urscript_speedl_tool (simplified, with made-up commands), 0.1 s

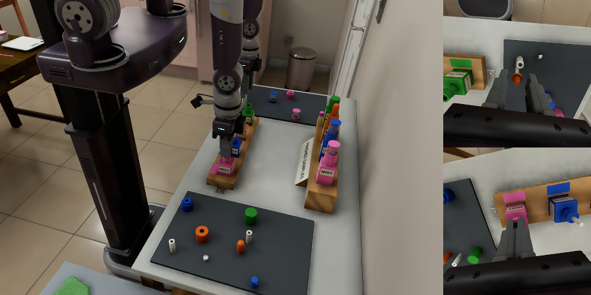R 16 552 674, 0 100 0, 29 0 96, 4. L 94 559 1050, 0 100 0, 40 0 91, 31. Base. Camera 646, 0 62 78, 100 -1 0

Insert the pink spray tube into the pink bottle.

right: speedl(in_tool([0.000, -0.003, -0.011, 0.00, 0.00, 0.00]), a=5)
right: rq_move(255)
left: speedl(in_tool([0.000, 0.000, 0.000, 0.00, 0.00, 0.00]), a=5)
left: rq_move(170)
set_base([0.000, 0.000, 0.00])
